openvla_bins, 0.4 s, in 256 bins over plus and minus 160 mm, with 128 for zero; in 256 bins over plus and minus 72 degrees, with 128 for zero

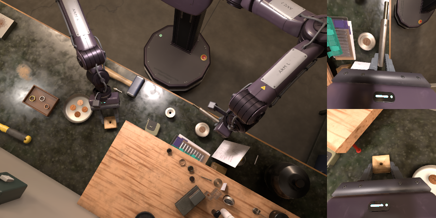R -224 46 938, 7 80 60, -99 11 -3, 49. L 219 54 868, -9 12 99, 60 -79 15, 18. Camera 949, 0 -18 -98

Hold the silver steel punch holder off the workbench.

125 134 127 128 122 96 153 128 128 128 128 128 128 0
